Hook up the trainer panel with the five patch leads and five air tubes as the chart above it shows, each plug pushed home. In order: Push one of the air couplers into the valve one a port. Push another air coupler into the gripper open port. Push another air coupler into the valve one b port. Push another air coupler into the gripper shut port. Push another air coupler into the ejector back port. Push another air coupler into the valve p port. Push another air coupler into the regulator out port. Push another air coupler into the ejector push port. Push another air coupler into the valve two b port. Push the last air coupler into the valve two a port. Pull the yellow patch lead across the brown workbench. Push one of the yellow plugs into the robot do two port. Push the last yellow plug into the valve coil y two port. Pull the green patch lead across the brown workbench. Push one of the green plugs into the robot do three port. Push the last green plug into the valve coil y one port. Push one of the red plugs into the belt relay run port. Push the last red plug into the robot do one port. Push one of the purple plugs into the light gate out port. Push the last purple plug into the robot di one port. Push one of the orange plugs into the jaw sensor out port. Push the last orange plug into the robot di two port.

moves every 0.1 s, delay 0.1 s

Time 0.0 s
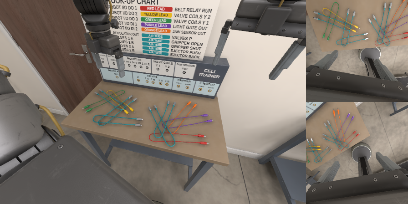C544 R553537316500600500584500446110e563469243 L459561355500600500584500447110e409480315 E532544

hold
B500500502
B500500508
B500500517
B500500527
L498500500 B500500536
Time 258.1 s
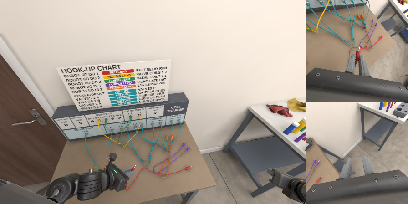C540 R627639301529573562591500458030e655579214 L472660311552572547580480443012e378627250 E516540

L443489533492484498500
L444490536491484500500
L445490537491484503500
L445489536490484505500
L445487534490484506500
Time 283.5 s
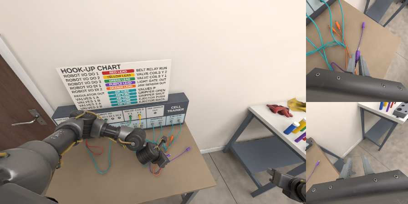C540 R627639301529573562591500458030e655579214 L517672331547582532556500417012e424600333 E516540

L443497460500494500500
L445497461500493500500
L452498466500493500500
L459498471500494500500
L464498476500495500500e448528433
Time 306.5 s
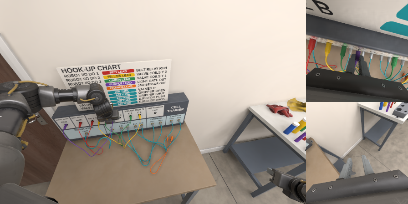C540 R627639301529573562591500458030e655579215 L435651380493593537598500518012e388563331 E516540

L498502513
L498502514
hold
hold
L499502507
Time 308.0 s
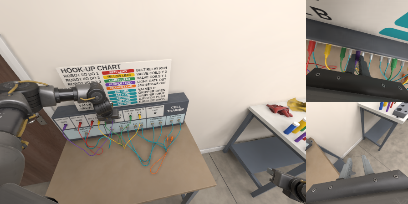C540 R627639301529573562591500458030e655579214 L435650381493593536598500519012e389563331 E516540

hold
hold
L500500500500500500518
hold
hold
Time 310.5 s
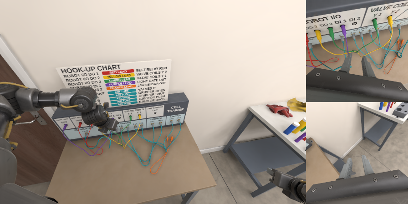C540 R627639301529573562591500458030e655579214 L444642359510593537597500474030e380561325 E516540

Le498520496
Le499520496
hold
hold
hold
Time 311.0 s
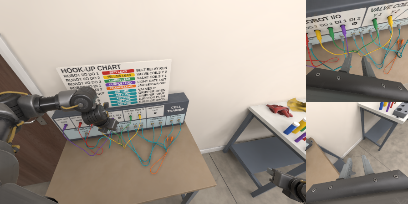C540 R627639301529573562591500458030e655579214 L444642359510593537597500474030e379569323 E516540

L517499503503499496500e505501505
L535499508505498491500e513502510
L553498512509497486500e518510512
L561497514511496483500e519521509
L566497514513494480500
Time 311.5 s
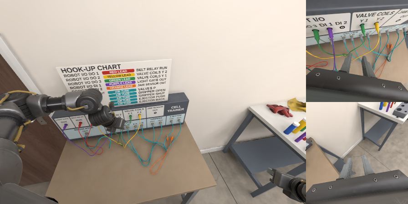C540 R627639300529573562591500458030e655579214 L458642362520588544597490476030e383570326 E516540

L568496515513493478500
L569496515512492480500
L570496516510492484500
L572497516506491491500
L573499515503491498500e583514527
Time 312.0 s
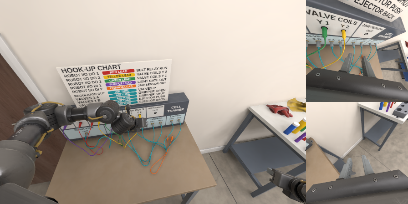C540 R627639301529573562591500458030e656579214 L491641370537570562593466484030e397586330 E516540

L572504514499491506500e604509525
L566512513496492513500
L551529509493492518500
L535544505492493520500
L520553502493494518500
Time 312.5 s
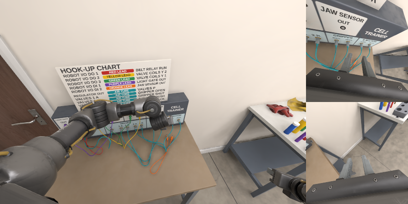C540 R627639300529573562591500458030e655579214 L519648376517577562598480498030e441591338 E516540

L511550501495496515500e546521481
L506543501497497511500e529524481
L504533500498498507500
L502519501
hold
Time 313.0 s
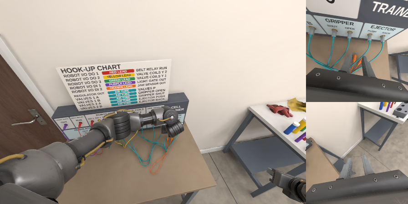C540 R627639301529573562591500458030e655579214 L525668376498582557600500505030e463599331 E516540

hold
hold
hold
hold
L503502485499500500491e500513492
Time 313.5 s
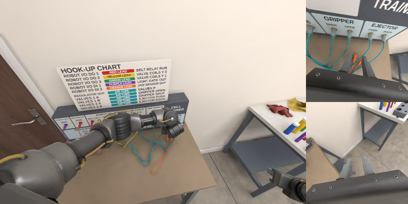C540 R627639301529573562591500458030e655579214 L525669376498582557600500504030e464599331 E516540

L505505472e500527484
L506514465e498535478
L504521472e497531479
L502525483
L500524494
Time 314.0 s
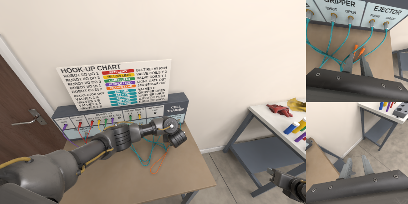C540 R627639301529573562591500458030e655579214 L527674365498583556600500505021e463610324 E516540

L499519503
L497514507
L497510510
L497509510
L497511512
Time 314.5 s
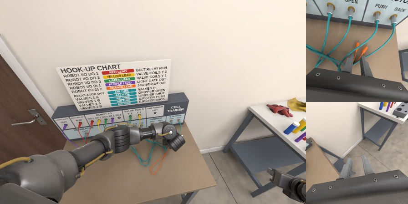C540 R627639301529573562591500458030e655579214 L526682367497583556600500505021e462611323 E516540

L498513514
L498514516
L498514516
L498514515
L498513514
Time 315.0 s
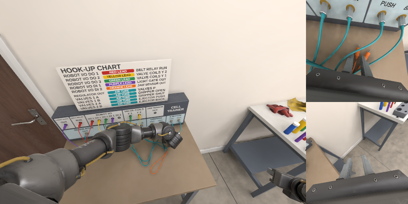C540 R627639301529573562591500458030e655579214 L525688374497583556600500505021e464609324 E516540

L499508509
hold
L500500501
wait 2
L499500500501500500479
hold
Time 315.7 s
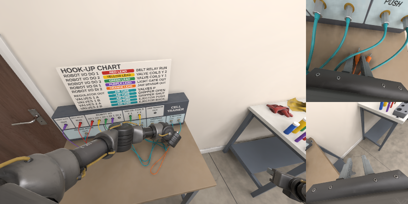C540 R627639301529573562591500458030e655579214 L525691377498583556600500504021e466608324 E516540

hold
L500500500
L502496492
L504489479500499499500e494503500
L507478466504499497500e486507499
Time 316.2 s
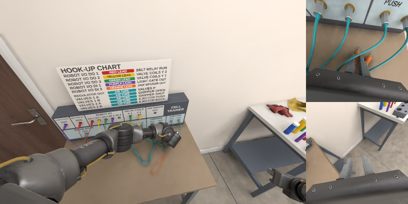C540 R627639301529573562591500458030e655579214 L525691376497582557600500505012e466609324 E516540

L509467459509498494500e481511497
L507455465514497492500e479512497
L503444478516497490500e479508498
L497437495514496491500
L490435509510496493500
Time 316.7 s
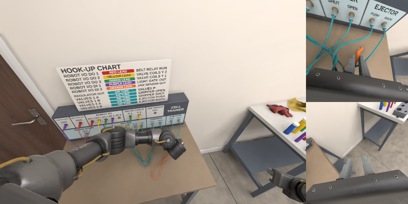C540 R627639301529573562591500458030e655579214 L528674361503573569599489507012e457613323 E516540

L484439519503495497500
L478445524497495502500e495529474
L474453527492496505500e510530468
L467461533488496508500e523520473
L465473536486496509500
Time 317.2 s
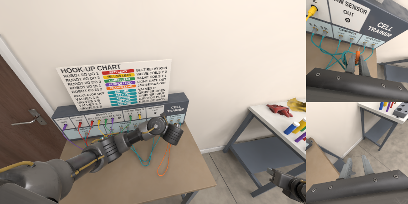C540 R627639300529573562591500458030e655579214 L521647369501571570598486513012e452623314 E516540

L468495535487497509500
L476512531491498507500
L485522524
L492522516
L497515508
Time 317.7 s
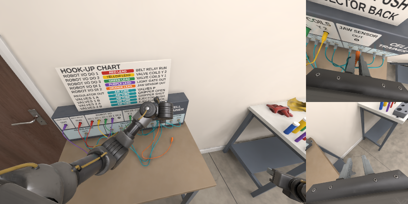C540 R627639300529573562591500458030e655579214 L508645384490582557598500518012e457622314 E516540

hold
L501501500499500500500
hold
hold
hold
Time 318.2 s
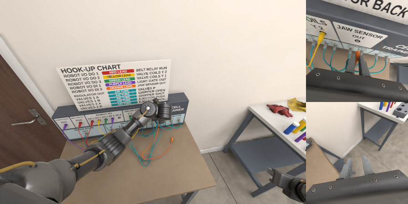C540 R627639301529573562591500458030e655579214 L508649386490582556598500518012e455620317 E516540

hold
L495500504
L491500508499500500500
L490500510
L494500510
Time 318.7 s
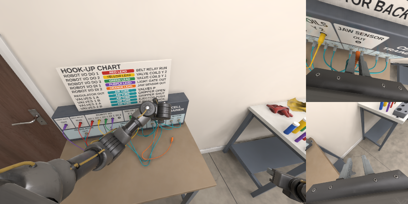C540 R627639301529573562591500458030e655579214 L506649388489582556598500519012e454620318 E516540

L496500510
L497499511
hold
hold
L499500502
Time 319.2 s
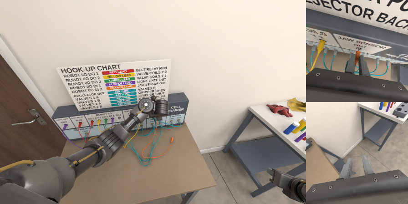C540 R627639301529573562591500458030e655579214 L504649392490583555598500518012e453617320 E516540

hold
hold
L498500506
L498500510
L497500512
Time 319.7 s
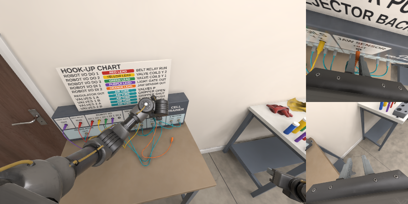C540 R627639301529573562591500458030e655579214 L504649393490583555598500518012e453617321 E516540

L497500511
L497500510
L498500507
L498500503
L499500499
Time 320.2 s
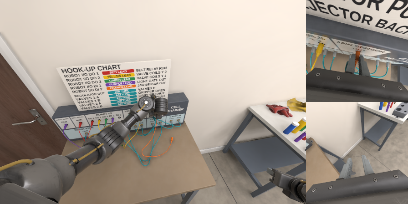C540 R627639301529573562591500458030e655579215 L504649395489583555598500519012e453615323 E516540

L499500498
hold
hold
L499500499500500500518
hold
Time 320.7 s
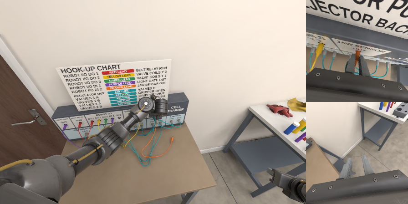C540 R627639301529573562591500458030e655579214 L504649394490582556598500518012e452616321 E516540

hold
hold
L500497499
L502487494
L505476488500501500500
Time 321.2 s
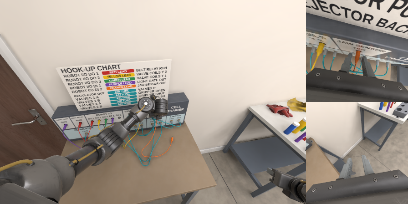C540 R627639301529573562591500458030e655579214 L504649394490582556598500518030e452616321 E516540

L517474480500505500500
L530481473500509500500
L542493466500513501500e529508482
L546505462500515501500e523509483
L541522466500517500500e506508490
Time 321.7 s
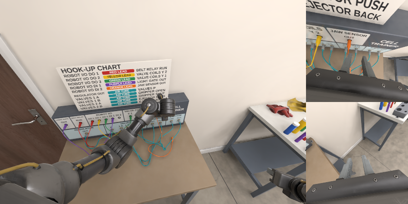C540 R627639301529573562591500458030e655579214 L516641382497583556600500506030e463620314 E516540

L534537473500518500500
L523550481500518500500
L515554487500517500500
L510553491499514499500
L508546493499510499500
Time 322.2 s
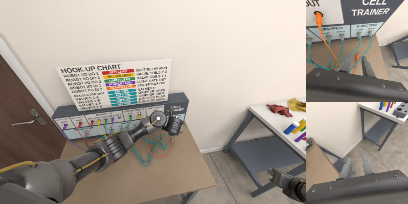C540 R627639301529573562591500458030e655579214 L530660371512582556598501478030e457621316 E516540

L507537494499507499500
L505528495
L502516498500502499500
hold
L499501501
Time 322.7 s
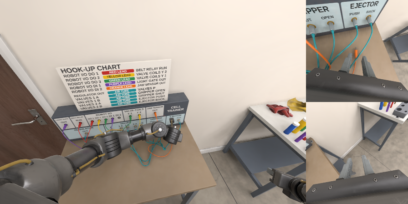C540 R627639301529573562591500458030e655579214 L532674369517582554595500470030e452618320 E516540

hold
hold
L506502490500499500494
L512505481500496500500
L512512478500489500500
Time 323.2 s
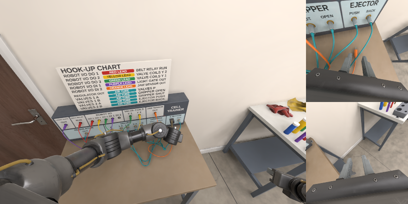C540 R627639301529573562591500458030e655579214 L533674367517582554596500471030e452618319 E516540

L508516485500483500505
L503520492500486500500
L501520498500493500500
L498517504e505495503
L497514508
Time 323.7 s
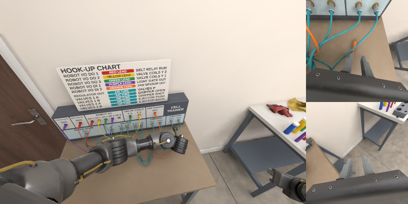C540 R627639301529573562591500458030e655579214 L536682362507582556599500488024e459621315 E516540

L497512510
L497511511
L498510514
L497510517
L496511519
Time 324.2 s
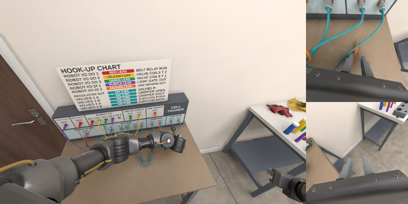C540 R627639301529573562591500458030e655579214 L535688368507582556599500488024e461619317 E516540

L496510517
L498506512
hold
hold
hold
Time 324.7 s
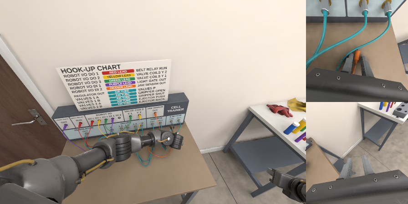C540 R627639301529573562591500458030e655579214 L534692373507582556599500488024e464617317 E516540

L499500500500500500476
hold
hold
hold
hold
hold
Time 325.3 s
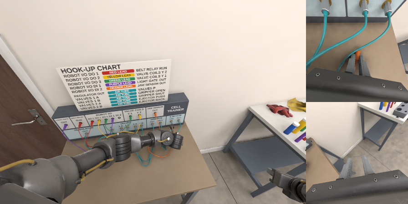C540 R627639301529573562591500458030e655579214 L534692373507582556599500488012e464617317 E516540

L503497491
L508492476500499500500
L512482462
L511468457500498500500
L505453460500497500500
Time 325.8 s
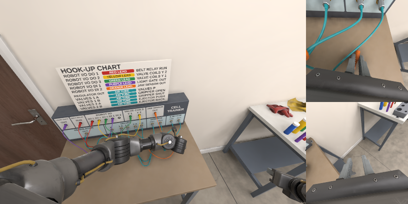C540 R627639300529573562591500458030e655579214 L537687364507582556599500488012e463619315 E516540

L496441470500496500500
L481440479500495500500
L465445483500495501500
L450455484501494501500e483532460
L440462485501494501500
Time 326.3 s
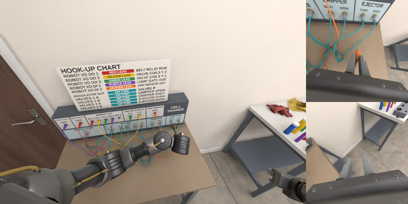C540 R627639301529573562591500458030e655579214 L530662351504583556600499494012e457630304 E516540

L435469487501493501500
L433474490501493501500
L432483499501493501500
L431495510500493501500
L432502521500494501500e465507484
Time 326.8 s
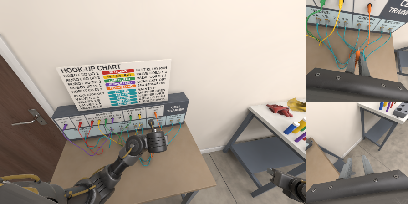C540 R627639301529573562591500458030e655579214 L499649347498582557600499505012e446642286 E516540

L434503528500494501500e469504489
L435495531501494501500e478502492
L438485531501495500500
L440477531501495500500
L441474530501495501500
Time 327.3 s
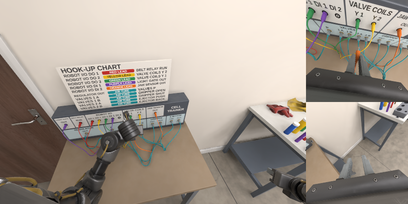C540 R627639301529573562591500458030e655579214 L469647360493582556599499513012e435644280 E516540

L448483530501496501500
L459501529
L473517525500498500500
L486523519
L495519512
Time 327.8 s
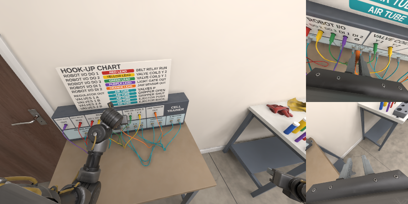C540 R627639300529573562591500458030e655579214 L449645373490582556598500518012e433643283 E516540

L499511505
hold
hold
L501500500
L500500501
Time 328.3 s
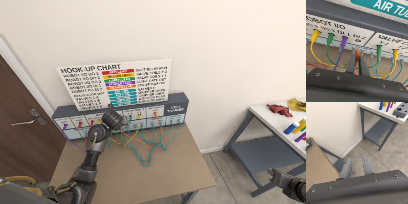C540 R627639301529573562591500458030e655579214 L448649375490582556598500518012e429643283 E516540

L496500505499500500500
L493500508497500500500
L494501509
L496500509499500500500
L497500510
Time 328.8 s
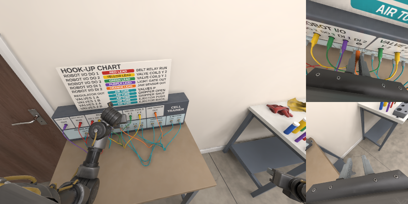C540 R627639301529573562591500458030e655579214 L447649378490583554598500518012e431642285 E516540

L497499511
L498500508
hold
hold
hold
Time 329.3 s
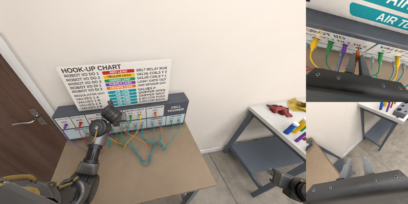C540 R627639301529573562591500458030e655579214 L446649381490583554598500519012e431641289 E516540

hold
L500500506
L499500510
L498500512
L499501512
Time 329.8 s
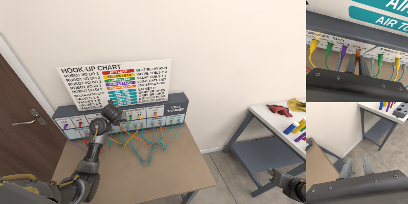C540 R627639301529573562591500458030e655579215 L445649383490584554598500519012e431641290 E516540

L499501510
hold
L500500504
L501500500
L501500499
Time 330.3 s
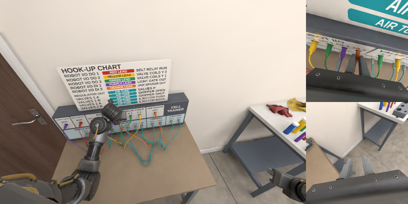C540 R627639301529573562591500458030e655579215 L445649383490584553598500519012e431640291 E516540

hold
hold
L501500499500500500518
hold
hold
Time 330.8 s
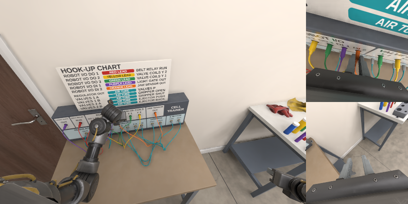C540 R627639301529573562591500458030e655579214 L445649383489583554598500519012e430640289 E516540

hold
hold
L500500500
hold
Le497500499
Le492500498
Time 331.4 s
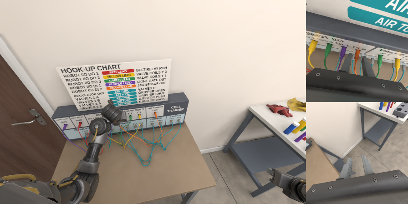C540 R627639301529573562591500458030e655579214 L446649382490583554598500519030e430640289 E516540

Le487499498
Le485499499
Le486498500
Le486497502
Le487496503
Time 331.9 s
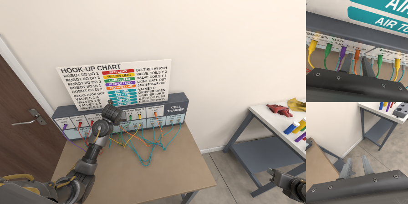C540 R627639301529573562591500458030e655579214 L446649383490583554598500519030e425640289 E516540

Le487495505
Le488495506
L499490496e486493508
L499476491e485492510
L486466483503500500500e478493501
